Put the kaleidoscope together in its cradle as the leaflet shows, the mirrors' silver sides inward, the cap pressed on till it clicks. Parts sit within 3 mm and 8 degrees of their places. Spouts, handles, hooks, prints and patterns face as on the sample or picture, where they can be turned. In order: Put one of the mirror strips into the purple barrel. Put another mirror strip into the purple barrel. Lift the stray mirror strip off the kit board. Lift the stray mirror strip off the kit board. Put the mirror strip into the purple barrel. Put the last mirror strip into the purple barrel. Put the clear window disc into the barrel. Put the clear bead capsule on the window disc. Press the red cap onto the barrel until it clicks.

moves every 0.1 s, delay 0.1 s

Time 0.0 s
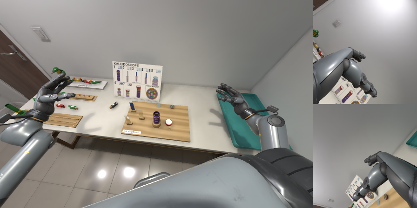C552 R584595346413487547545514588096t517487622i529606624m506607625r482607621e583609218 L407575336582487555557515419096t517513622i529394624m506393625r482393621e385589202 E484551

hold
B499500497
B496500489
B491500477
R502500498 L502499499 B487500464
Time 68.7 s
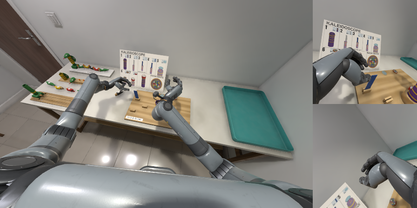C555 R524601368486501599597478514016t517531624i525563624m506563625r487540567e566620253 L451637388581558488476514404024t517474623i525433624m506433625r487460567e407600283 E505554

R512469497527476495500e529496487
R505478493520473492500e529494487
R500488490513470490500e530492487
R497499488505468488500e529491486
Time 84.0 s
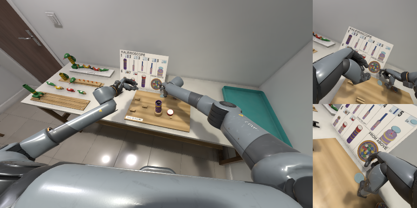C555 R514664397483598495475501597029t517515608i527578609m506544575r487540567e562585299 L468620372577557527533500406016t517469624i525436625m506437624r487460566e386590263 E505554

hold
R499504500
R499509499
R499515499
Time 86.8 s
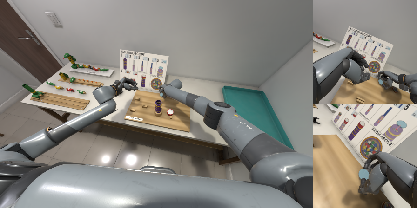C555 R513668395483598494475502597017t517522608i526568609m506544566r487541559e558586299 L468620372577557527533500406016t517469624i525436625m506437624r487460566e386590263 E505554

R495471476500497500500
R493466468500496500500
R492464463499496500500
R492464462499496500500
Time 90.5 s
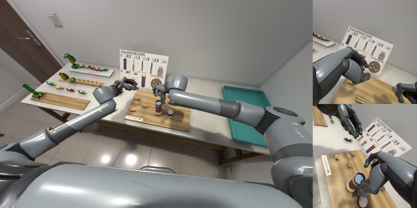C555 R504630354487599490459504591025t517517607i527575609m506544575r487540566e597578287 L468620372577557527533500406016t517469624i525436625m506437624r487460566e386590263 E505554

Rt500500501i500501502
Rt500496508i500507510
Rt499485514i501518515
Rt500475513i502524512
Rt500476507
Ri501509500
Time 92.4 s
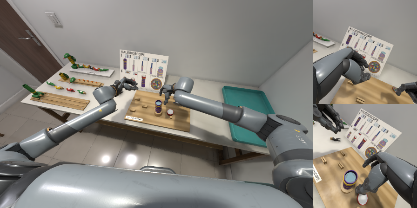C555 R513635360473596491482505598042t517505624i527583625m506544575r487540566e600582282 L468620372577557527533500406016t517469624i525436625m506437624r487460566e386590263 E505554

R520511513499515507500t500502500i499494499
R521511512499515508500i500499500
R520511512499516508500t500502500
R520511512500516508500
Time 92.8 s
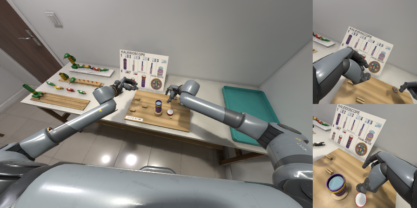C555 R521639365460592496505507600036t517509624i526579625m506544575r487540566e601587277 L468620372577557527533500406016t517469624i525436625m506437624r487460566e386590263 E505554

R520511512501516508500t501500500i500499500
R519511512501516508500t500506499i499492499m500500499r500500499
R519511512501516508500t500501500i500501500m500500501r500500501e497512489
R519512511502516507500i500503500m500500501
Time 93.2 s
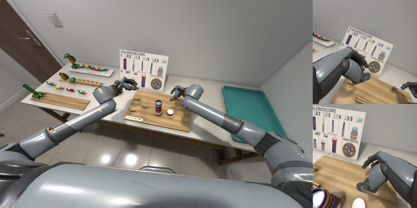C555 R530644371449586508529508595030t517513623i526575625m506544574r487540566e600594271 L468620372577557527533500406016t517469624i525436625m506437624r487460566e386590263 E505554

R519511511503516507500t500499500r500500501
R519511511503516508500
R519511511503515507500
R519512511504515507500
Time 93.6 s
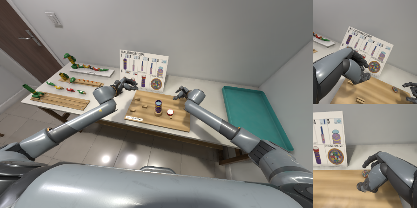C555 R538649377443579524550509586033t517513623i527580625m506544575r487540567e598600266 L468620372577557527533500406016t517469624i525436625m506437624r487460566e386590263 E505554

R517512511504515507500
R514514509503513505500
R509516508503510504500
R504515507502507503500
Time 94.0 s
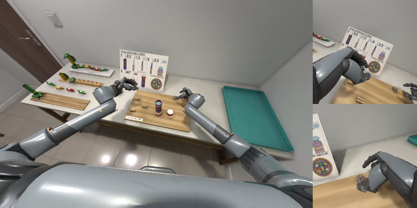C555 R545654382443572540565511575033t517513623i527580625m506544575r487540567e591607262 L468620372577557527533500406016t517469624i525436625m506437624r487460566e386590263 E505554

R499513504
R498508502501501500500
hold
hold
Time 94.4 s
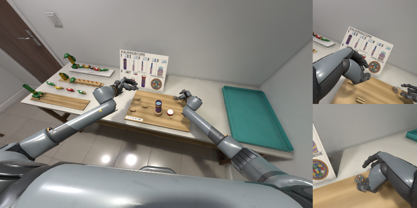C555 R545659384443570543568511572033t517513623i527580625m506544575r487540567e585610261 L468620372577557527533500406016t517469624i525436625m506437624r487460566e386590263 E505554

hold
hold
R498504501t500502500i500499500m500500499e500499504
R496509503t500507500i499494500m500500498r500500499
R493514506t500502500i500498500m500500499
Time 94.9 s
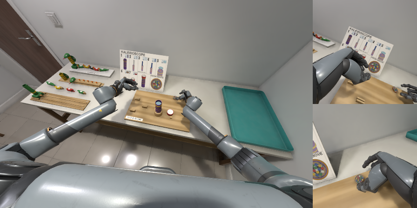C555 R545660384443570543568511572032t517513623i527580625m506544575r487540567e585610262 L468620372577557527533500406016t517469624i525436625m506437624r487460566e386590263 E505554

R491518507t500505500i500496500
R492515505500500499500t500499500i500501500m500500501
R494510503t500501500i500498500
R497505501t500504500i500495500
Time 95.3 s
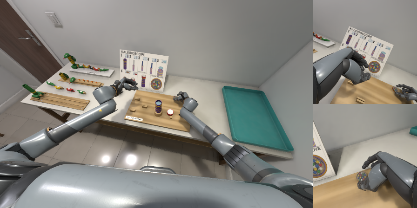C555 R542666386444570543568510572026t517518623i526576625m506544574r487540566e579611265 L468620372577557527533500406016t517469624i525436625m506437624r487460566e386590263 E505554

R500502500
Rt500504500i500495500
Rt500504500i500495500
R500500500t500503500i500497500
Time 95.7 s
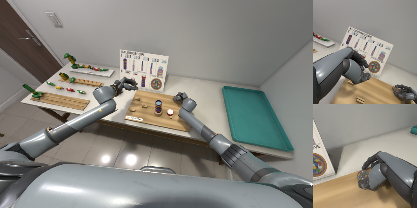C555 R541668387444571543569510572021t517521624i526572625m506544575r487540566e578612266 L468620372577557527533500406016t517469624i525436625m506437624r487460566e386590263 E505554

Rt500510498i499490497m500500498r500501498
Rt502517496i499483495m500500497r500500497
Rt502519495i499482494m500500497r500500497
Rt502520495i498481494m500500497r500500497
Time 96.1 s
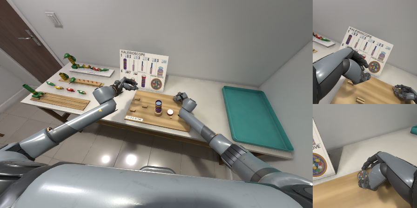C555 R541668387444571543569510572018t516522623i526570625m506544573r487541565e578612265 L468620372577557527533500406016t517469624i525436625m506437624r487460566e386590263 E505554

Rm500500497r500500497
Rm500500497r500500497
Rt504519496m500500497r500500497
R501500500
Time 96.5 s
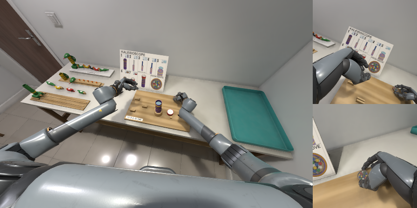C555 R541668387444571543569510572017t515523623i526569624m506544569r487540560e578612266 L468620372577557527533500406016t517469624i525436625m506437624r487460566e386590263 E505554

R500496500m500500497r500501498
R500490500500499500500
R500482500500497500500t504519495m500500497r500501498
R500475500500495500500
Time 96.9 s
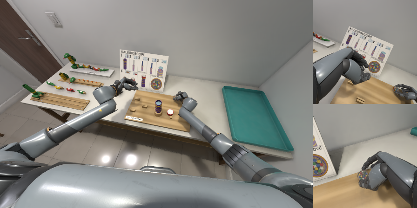C555 R541665387444571543568510573017t515523623i526569624m506544566r487541558e579611265 L468620372577557527533500406016t517469624i525436625m506437624r487460566e386590263 E505554

R500471500500491500500e527483507
R498470499499486500500t505519495m500501499r500501499
R493471495499483500500
R487474489499482500500
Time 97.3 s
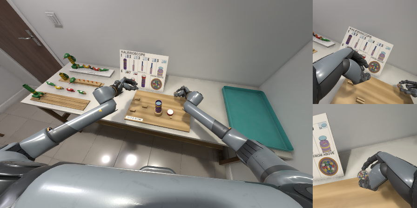C555 R540652386437571532555511583017t516523623i526570624m506545564r486542556e590605268 L468620372577557527533500406016t517469624i525436625m506437624r487460566e386590263 E505554

R483477485499482500500
R479478482500482500500
R477481480500482500500
R476482479499482500500
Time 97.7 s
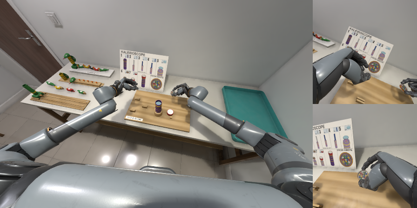C555 R531643378431571514531511595018t516523623i526570624m506545564r486543556e601594270 L468620372577557527533500406016t517469624i525436625m506437624r487460566e386590263 E505554

R475483478499481500500e514469513
R475483478499481500500e511468515
R475482478499482500500e508470514
R474483478499482500500
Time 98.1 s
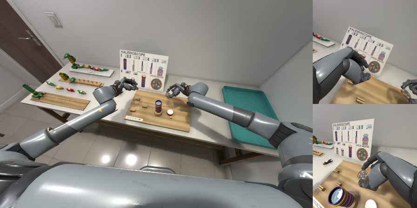C555 R520635368430571494504512599018t516523623i526570624m506545564r486543556e606582275 L468620372577557527533500406016t517469624i525436625m506437624r487460566e386590263 E505554

R474483478500482500500
R475483479500482500500
R478486482499485500500
R482490485499488500500
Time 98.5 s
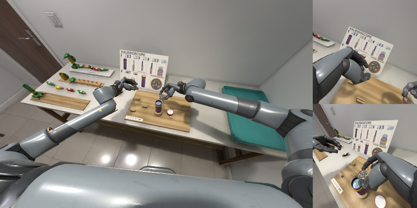C555 R510628358435572476478512597018t516523623i526570624m506545564r486543556e607572281 L468620372577557527533500406016t517469624i525436625m506437624r487460566e386590263 E505554

R488500489500491500500
R493509494500495500500
R497512498
R499510500500499500500
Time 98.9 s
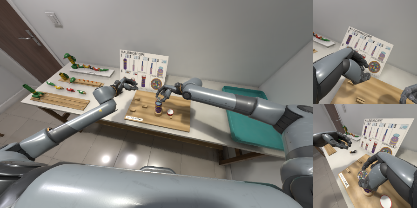C555 R505629353438571468467513594018t516523623i526570624m506545564r486543556e605571283 L468620372577557527533500406016t517469624i525436625m506437624r487460566e386590263 E505554

R500506500
hold
hold
hold
R501504500499500500500
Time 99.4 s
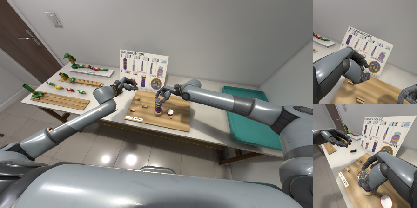C555 R505632353438572468466513593018t516523623i526570624m506545564r486543556e605572284 L468620372577557527533500406016t517469624i525436625m506437624r487460566e386590263 E505554

R502508500
R501508500
R501506500
R501504500
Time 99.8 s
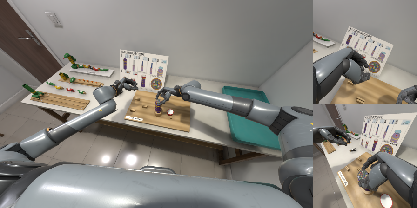C555 R505634353438571467466514593018t516523623i526570624m506545564r486543556e604573284 L468620372577557527533500406016t517469624i525436625m506437624r487460566e386590263 E505554

R500504500t505519495
hold
hold
hold
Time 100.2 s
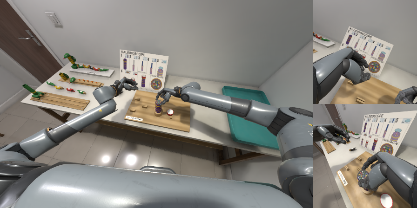C555 R505636353438571467466513593018t517523623i526570624m506545564r486543556e604574284 L468620372577557527533500406016t517469624i525436625m506437624r487460566e386590263 E505554

Rt502510498i499490498
R500501499t499500500i500499500
Rt500499500i500501500
Rt500499500i500501500
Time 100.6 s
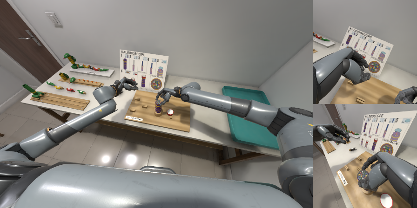C555 R505636353438571467466514593020t516521623i526571625m506545564r486543556e604574284 L468620372577557527533500406016t517469624i525436625m506437624r487460566e386590263 E505554

Rt501499500i500502500
R500499500t500498500i500502500
R500496500t501493500i501506500m500499504r500499504
R501492500t500495500i500505500m500500506r500499505e502493502
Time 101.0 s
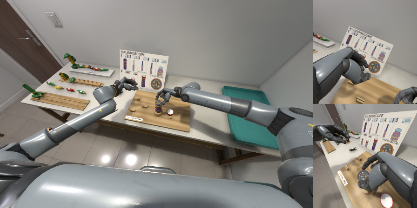C555 R505636353438571467466514593023t516520623i526573625m506545564r486543556e604574284 L468620372577557527533500406016t517469624i525436625m506437624r487460566e386590263 E505554

R501486500m500500506r500499505
R500482500t500499500m500500506r500499506
R499484500m500500505r500499505
R500489500m500499504r500499504
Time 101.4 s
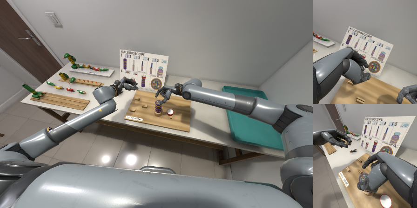C555 R505630353438571467466513593029t517515623i526578625m506544572r487541564e605570284 L468620372577557527533500406016t517469624i525436625m506437624r487460566e386590263 E505554

R500494500m500500502
hold
hold
R501501499500501500500t500497500i500503500
R504503499500503500500t500493500i501507500
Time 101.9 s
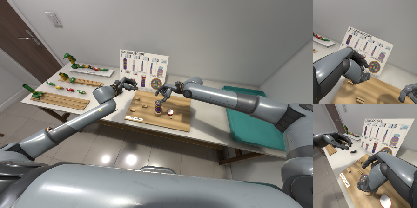C555 R505627353438571467466514593029t517515623i526578625m506544575r487540566e606569284 L468620372577557527533500406016t517469624i525436625m506437624r487460566e386590263 E505554

R508505498500507500500t500493500
R511507498500510500500
R514511496500513501500
R516512495501515501500
